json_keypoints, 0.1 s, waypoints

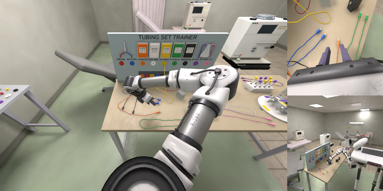R 704 -57 109, 17 -56 -81, -84 -52 18, 32. Base. Head 0 45. Camera 251 0 625, 71 0 -71, 0 -100 0
{"arm": {"points": [684.2, 9.7, 206.5, 726.1, -44.0, 104.4, 682.6, -70.9, 113.9]}, "base": [0.0, 0.0, 0.000], "head": [0.001, 0.786]}

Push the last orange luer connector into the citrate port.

{"arm": {"points": [663.9, 6.3, 161.9, 712.8, -62.6, 72.8, 663.3, -78.5, 73.1]}, "base": [-0.1, 0.4, 0.000], "head": [0.003, 0.786]}
